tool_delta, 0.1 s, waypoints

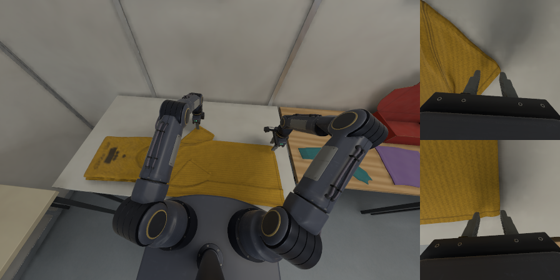R 393 749 458, 0 100 0, 10 0 100, 42. L -81 748 625, 0 100 0, 9 0 100, 40. Base. Head 6 56. Camera 795, 0 83 56, 100 0 0

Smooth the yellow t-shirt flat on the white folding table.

R499500520500500500500 L500499519500500500500 B500500500 E502500
